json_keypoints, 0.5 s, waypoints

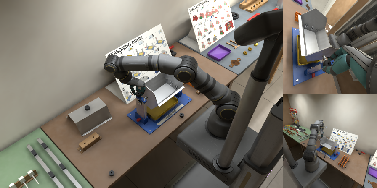R 420 200 188, 0 -1 -100, -77 -64 0, 9, tips 13 25 104, 13 55 105, 6 37 52. Base. Camera -241 804 1116, 50 -48 -72, -69 -72 -1
{"arm": {"points": [419.6, 200.5, 308.2, 431.1, 209.0, 188.2, 408.7, 190.5, 188.2], "thumb": [12.9, 24.6, 103.7], "index": [13.0, 55.0, 104.8], "middle": [5.5, 37.4, 52.5]}, "base": [0.0, 0.0, 0.000]}

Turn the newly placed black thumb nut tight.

{"arm": {"points": [419.5, 200.1, 309.8, 427.6, 205.8, 189.8, 412.2, 193.0, 189.8], "thumb": [15.0, 32.8, 101.6], "index": [14.1, 46.6, 102.3], "middle": [5.5, 37.4, 52.3]}}
